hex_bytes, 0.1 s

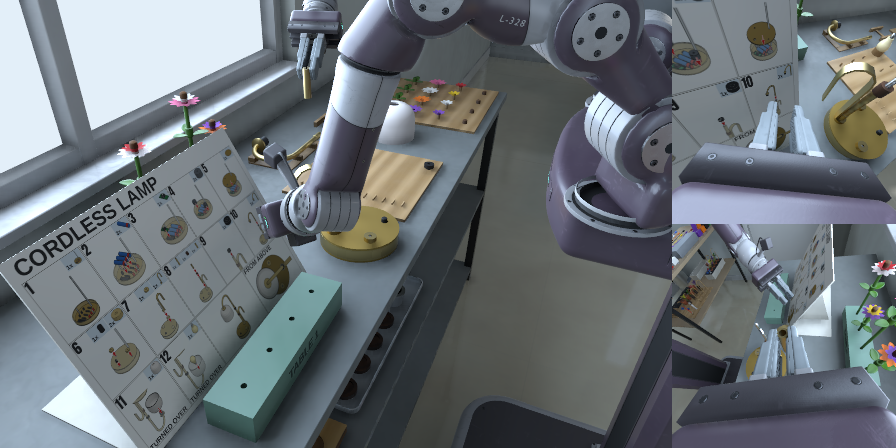R -52 299 970, -14 53 -83, -98 1 18, 12. L -100 467 731, -41 55 73, 87 -1 50, 20. Base. Camera 1421, 0 55 84, 100 0 0

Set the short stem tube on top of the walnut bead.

8367B0860800800800E7B8017FE806800800800C8B800800800
